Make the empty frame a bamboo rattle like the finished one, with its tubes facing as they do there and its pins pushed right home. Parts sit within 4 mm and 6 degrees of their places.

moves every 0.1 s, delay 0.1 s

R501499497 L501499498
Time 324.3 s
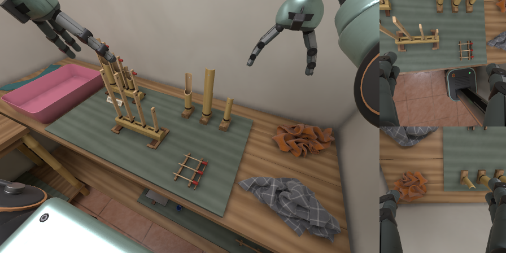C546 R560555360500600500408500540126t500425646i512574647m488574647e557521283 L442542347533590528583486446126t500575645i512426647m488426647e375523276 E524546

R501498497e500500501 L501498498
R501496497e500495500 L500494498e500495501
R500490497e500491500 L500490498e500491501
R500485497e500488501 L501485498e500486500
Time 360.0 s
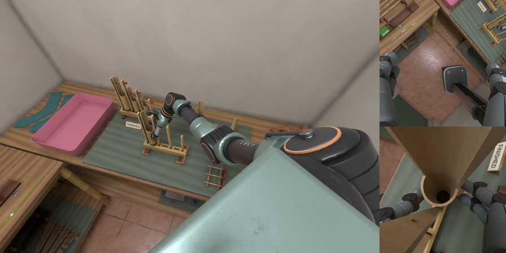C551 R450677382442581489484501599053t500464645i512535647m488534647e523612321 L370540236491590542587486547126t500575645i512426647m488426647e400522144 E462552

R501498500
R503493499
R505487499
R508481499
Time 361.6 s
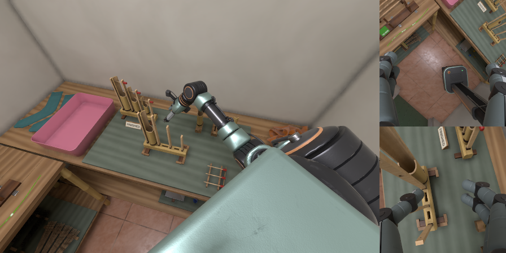C551 R478657393451582530552500585055t500463645i512536647m488535647e552622311 L370540236491590542587486547126t500575645i512426647m488426647e400522144 E462552

R539522513502539503500
R542524511503538503500
R544524510503538502500
R544522511504536502500
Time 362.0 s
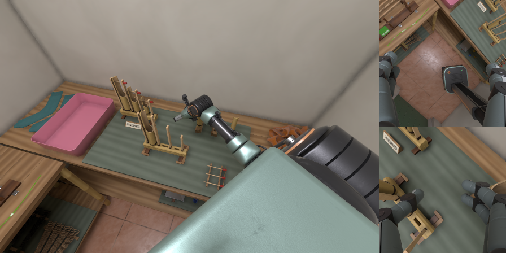C551 R496667399473579555590500544055t500463645i512536647m488535647e559625303 L370540236491590542587486547126t500575645i512426647m488426647e399522144 E462552

R542520512505533501500
R537516512506528501500
R529510511506522500500
R519506508505515500500
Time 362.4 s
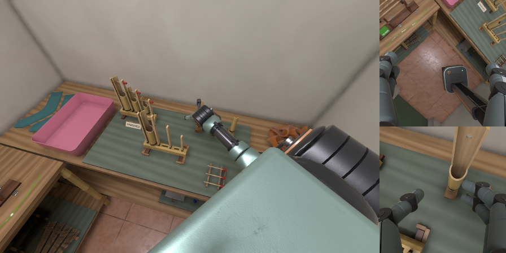C551 R511674404496574567600500506055t500463645i512536647m488535647e559626300 L370540236491590542587486547126t500575645i512426647m488426647e400522144 E462552

R512503505504510500500
R506500503
hold
hold
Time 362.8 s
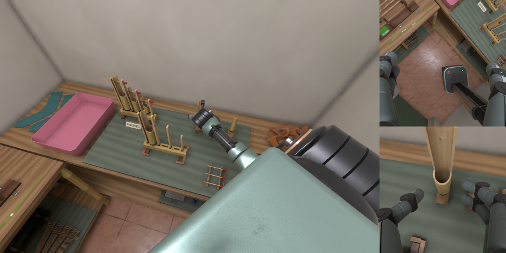C551 R514675406502572570600500497055t500463645i512536647m488535647e558626300 L370540236491590542587486547126t500575645i512426647m488426647e400522144 E462552

hold
R501502502t500505501i500494500m500495500
R501506506
R501511511t500505500
R501515514t500503499i500497499m500497499
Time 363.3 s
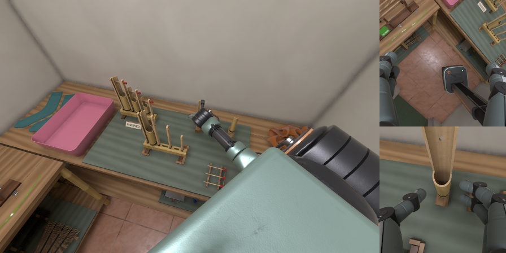C551 R514677409502572570600500497047t500468646i512531647m488531647e556626302 L370540236491590543587486547126t500575645i512426647m488426647e399522144 E462552

R501517516t500501500m500499500
R501516516m500499500
R501512512i500501500
R501508508
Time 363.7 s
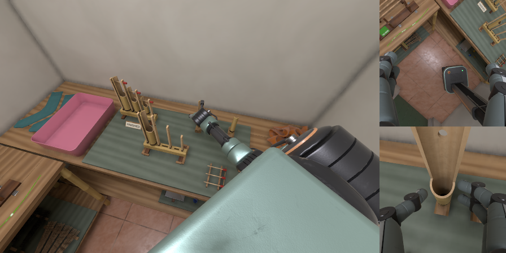C551 R515684415502572570600500497044t500469646i512529646m488530647e551624307 L370540236491590542587486547126t500575645i512426647m488426647e400522144 E462552

hold
R501500500
hold
hold
Rt500505500i500496500m500496500
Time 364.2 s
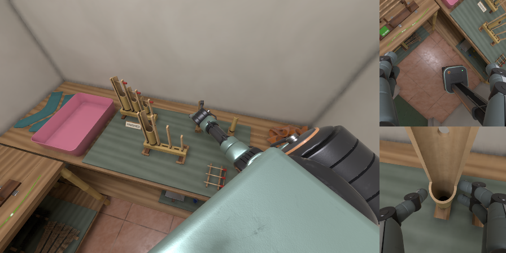C551 R515685416502572570600500497044t500469646i512530646m488530647e550624308 L370540236491590543587486547126t500575645i512426647m488426647e399522144 E462552

Rt500506500i500495500m500495500
Rt500506500m500495500
Rt500506500i500495500m500495500
Rt500506500i500496500m500495500
Rt500506500i500496500m500495500
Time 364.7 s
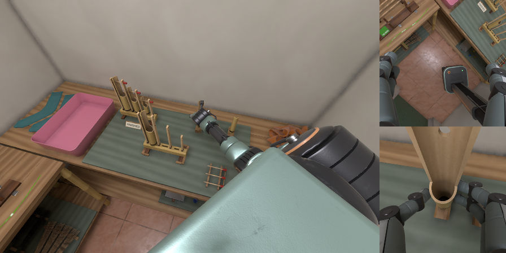C551 R515685416502572570600500497031t500476646i512524646m488524647e550624308 L370540236491590542587486547126t500575645i512426647m488426647e400522144 E462552

Rt500502499i500499500m500499500
Rt500505498i500497499m500497499
R501499500t500506497i500496499m500495498
R501494500
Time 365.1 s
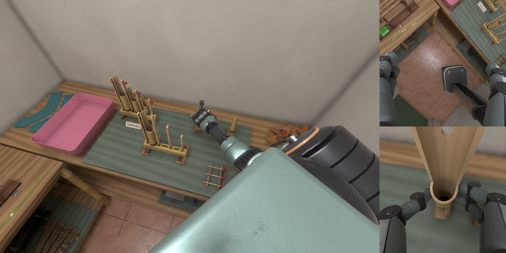C551 R515685416502572570600500497029t500478646i512524647m488524647e550624308 L370540236491590542587486547126t500575645i512426647m488426647e400522144 E462552

R501487500499500500500t500506498i500495499m500494498
R500480499499499500500
R497476497498496500500
R490477493497489500500
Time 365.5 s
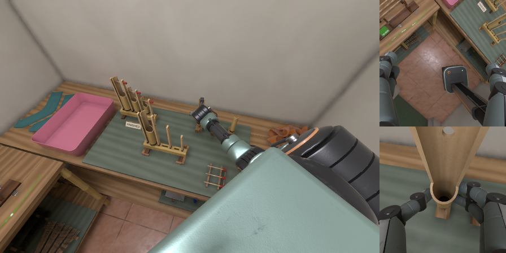C551 R514678416501573569600499499029t500478645i512523647m488523646e553624308 L370540236491590542587486547126t500575645i512426647m488426647e400522144 E462552

R482481490496482500500
R477483488496477500500
R474483487497474500500
R472483486498472500500
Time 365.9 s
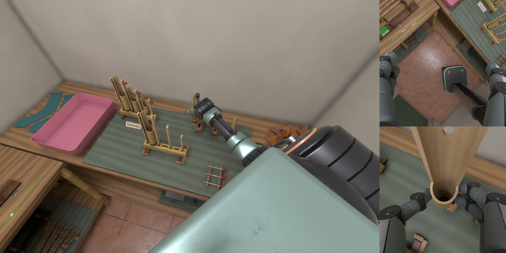C551 R504671411481576562596500529029t500478645i512523647m488523646e558623308 L370540236491590542587486547126t500575645i512426647m488426647e399522144 E462552

R472483486499471500500
R473484487500473501500
R474485487500473501500
R476486488501472502500
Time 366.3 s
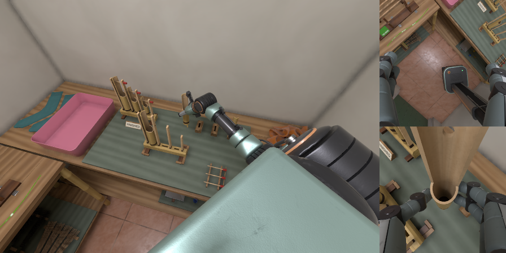C551 R491665405458577549576500565029t500478645i512523647m488523646e559621310 L370540236491590542587486547126t500575645i512426647m488426647e399522144 E462552

R477487489501472502500
R478488489501473503500
R477487489501473503500
R479489489501473504500
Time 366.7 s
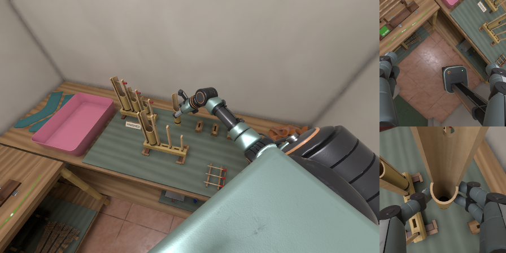C551 R481660400440574529545501589029t500478645i512523647m488523646e557619315 L370540236491590542587486547126t500575645i512426647m488426647e399522144 E462552

R480489489501473505500
R483490490502476505500
R486491492502480505500
R490493494501486504500
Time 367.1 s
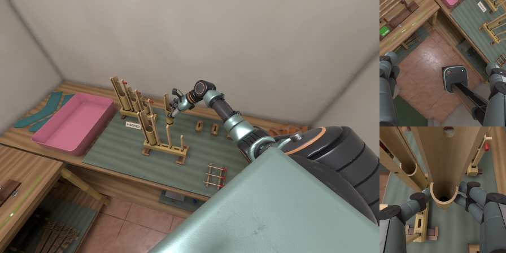C551 R473656396428569508512501599029t500478645i512523647m488523646e552616320 L370540236491590542587486547126t500575645i512426647m488426647e400522144 E462552

R494495496500491502500
R498497498500496501500
hold
hold
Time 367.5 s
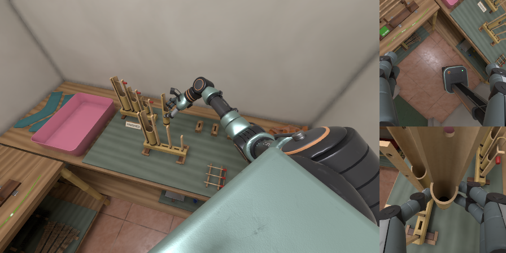C551 R471655395426568502504501600029t500478645i512523647m488523646e550615322 L370540236491590542587486547126t500575645i512426647m488426647e400522144 E462552

hold
hold
R501500499
R502500499
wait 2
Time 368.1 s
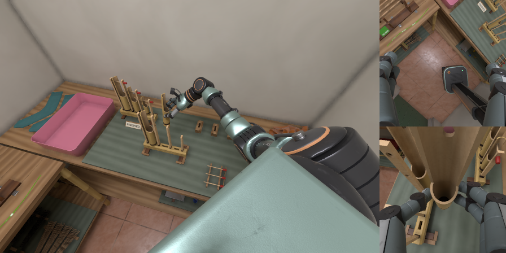C551 R471655395427568502504501600029t500478645i512523647m488523646e550615322 L370540236491590542587486547126t500575645i512426647m488426647e400522144 E462552

hold
R499499494501500499500
R497499488502501498500
R495500479502502496500
R494499472502502496500
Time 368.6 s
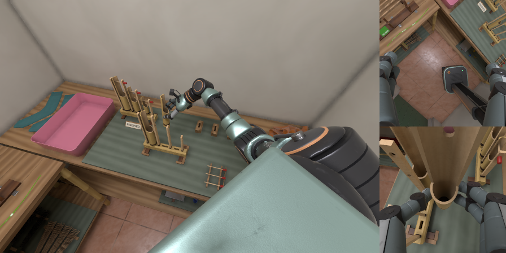C551 R470655392428569504505499600029t500478645i512523647m488523646e551617318 L370540236491590542587486547126t500575645i512426647m488426647e400522144 E462552

R493499469502502497500
R493501469
R494508475
R496518481
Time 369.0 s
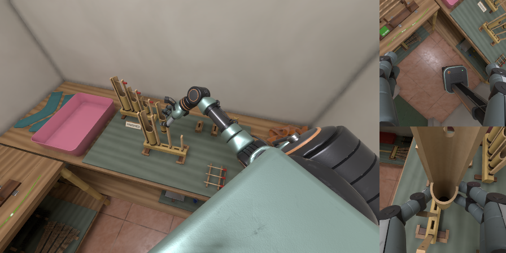C551 R467656380431572508507496600029t500478645i512523647m488523646e553623310 L370540236491590542587486547126t500575645i512426647m488426647e400522144 E462552

R498525490
R500529497
R501529500
R502527500
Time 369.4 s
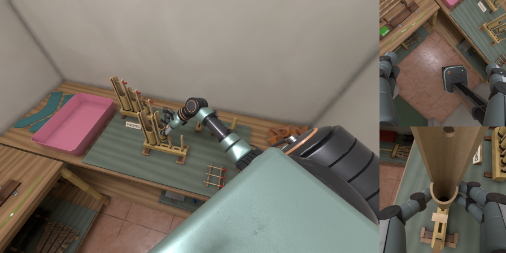C551 R466667376431572507507497600029t500478645i512523647m488523646e551625306 L370540236491590542587486547126t500575645i512426647m488426647e400522144 E462552

R502521499
R501514500
R501507499
hold
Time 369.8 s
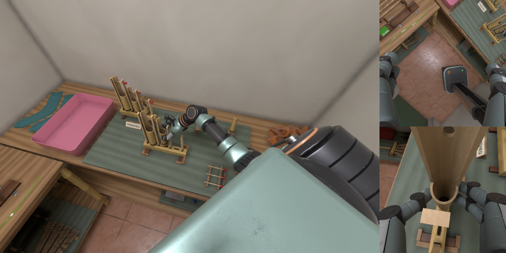C551 R466675376431572507507497600029t500478645i512523647m488523646e549625305 L370540236491590542587486547126t500575645i512426647m488426647e400522144 E462552

hold
hold
R501500500
R500501500500499500500
R500502500
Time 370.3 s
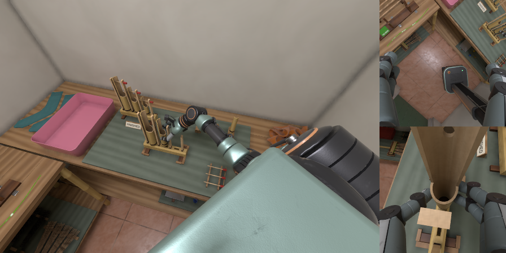C551 R466676376431572507506497600029t500478645i512523647m488523646e549625305 L370540236491590543587486547126t500575645i512426647m488426647e400522144 E462552

R501504499
R501507499
R501509499
R501510500
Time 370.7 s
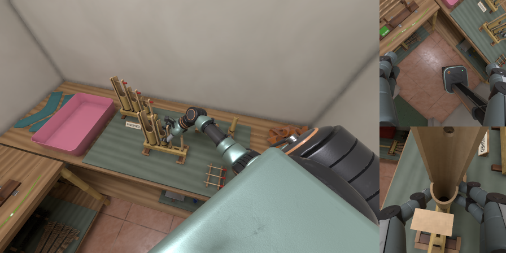C551 R466679376431572506506497600029t500478645i512523647m488523646e548625305 L370540236491590542587486547126t500575645i512426647m488426647e400522144 E462552

R502509500
R502506500
hold
hold
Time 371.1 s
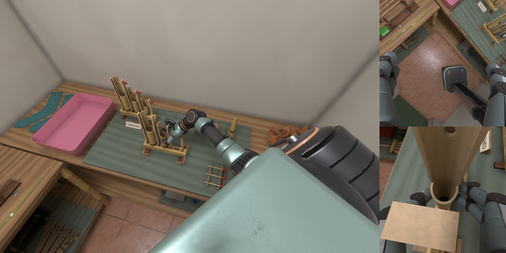C551 R466682376431572507506497600028t500478645i512523647m488523646e547625305 L370540236491590542587486547126t500575645i512426647m488426647e400522144 E462552

Rt500504499m500496499
Rt500501500i500499500m500499500
Rt500499500i500501500m500501500
Rt500498500i500502500m500502500
Rt500497500i500504500m500503500
Rt500496500i500505500m500504500
Rt500493500i500505500m500505500
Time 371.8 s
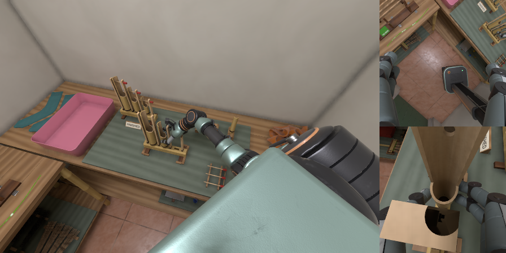C551 R466682376431572507506497600034t500475646i512526647m488526647e547625305 L370540236491590542587486547126t500575645i512426647m488426647e400522144 E462552

hold
hold
hold
R501498499
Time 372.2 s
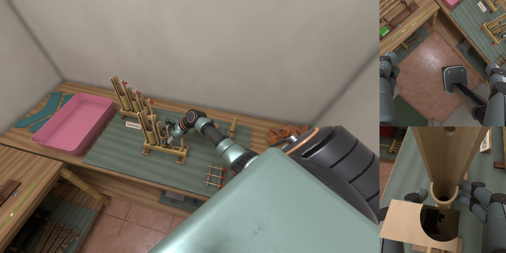C551 R466682376431572507506497600044t500469646i512530647m488530647e547625305 L370540236491590542587486547126t500575645i512426647m488426647e400522144 E462552

R505494499
R510489500
R516482500
R521474499 L502499499
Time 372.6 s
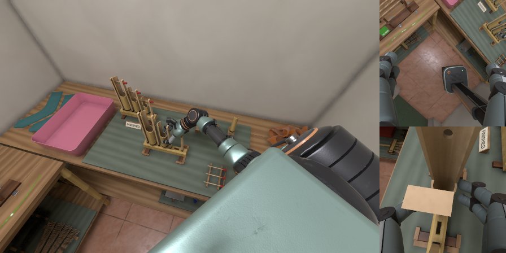C551 R470677376431572507506497600045t500468646i512530647m488530647e552625305 L370540236491590542587486547126t500575645i512426647m488426647e400522144 E462552

R525467498
R528461500500500500500
R535464503500499497500
R542473506501499493500
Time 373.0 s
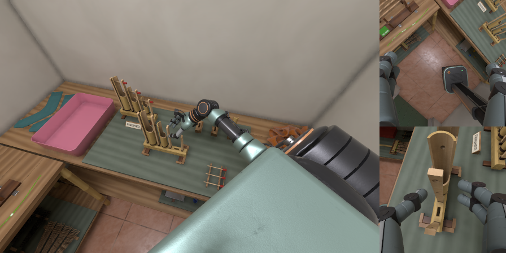C551 R481663376432573507506496600045t500468646i512530647m488530647e567621307 L370540236491590543587486547126t500575645i512426647m488426647e399522144 E462552

R550486512503499489500
R555499517504499485500
R559505519505499482500
R557506519505499482500
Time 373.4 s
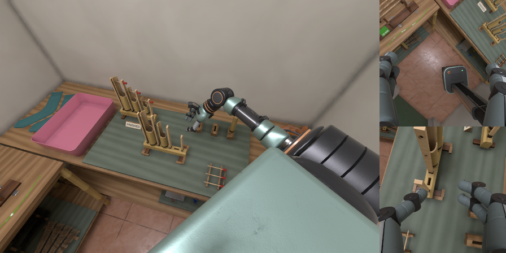C551 R504661383448585510503490599045t500468646i512530647m488530647e581611312 L370540236491590543587486547126t500575645i512426647m488426647e399522144 E462552

R558505518506500481500
R559503519506500480500
R558502519506502479500
R556501518505504479500
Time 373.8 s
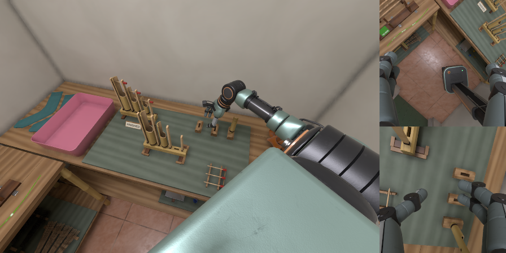C551 R529663391474595518499481598045t500468646i512530647m488530647e589603315 L370540236491590542587486547126t500575645i512426647m488426647e399522144 E462552

R558501519503509479500
R557501519500513481500
R550502516495516489500
R545505512491518496500
